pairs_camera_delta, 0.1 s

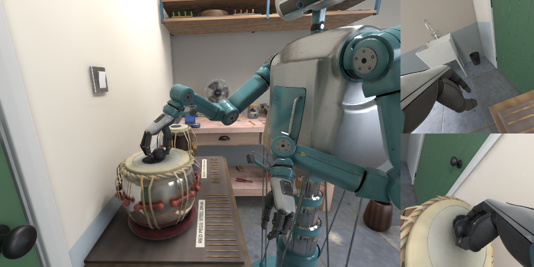R -146 68 680, 2 97 26, -88 14 -46, 42, tips 13 17 124, 21 74 125, 4 74 125. L 178 253 509, -32 92 22, -11 -27 96, 11, tips 15 -29 125, 15 -65 126, 6 -44 74. Base. Camera 526, -3 -96 -27

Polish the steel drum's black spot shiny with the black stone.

R: position x=-44 y=+11 z=+1 rotation rx=+0.7 ry=+0.4 rz=-0.6 grip=-15 thumb thumb_x=+4 thumb_y=+41 thumb_z=-14 index index_x=-1 index_y=-26 index_z=-8 middle middle_x=+1 middle_y=-14 middle_z=-4 | L: position x=-1 y=+0 z=+0 rotation rx=+0.0 ry=+0.0 rz=-0.1 grip=-1 thumb thumb_x=+0 thumb_y=+0 thumb_z=+0 index index_x=+0 index_y=+0 index_z=+0 middle middle_x=+0 middle_y=+0 middle_z=+0 | base forward=+0 left=+0 turn_left=+0.0
